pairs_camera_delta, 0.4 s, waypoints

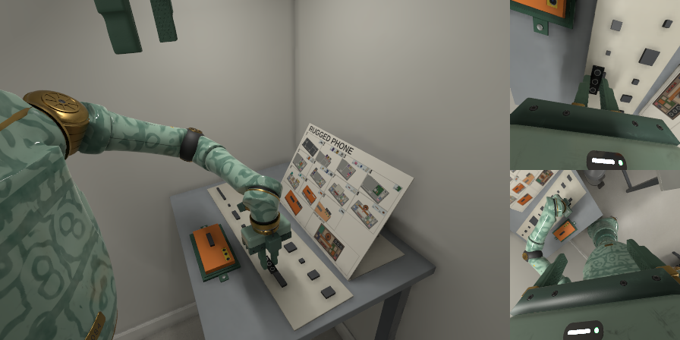R -105 -137 265, 8 86 50, 1 50 -87, 110. L 36 233 676, 9 86 50, 90 -29 34, 19. Base. Camera 603, -8 -86 -50

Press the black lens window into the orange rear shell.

R: position x=+0 y=+0 z=+0 | L: position x=-78 y=-22 z=+40 rotation rx=+0.3 ry=+1.4 rz=+1.4 grip=-7 | base forward=+0 left=+0 turn_left=+0.0
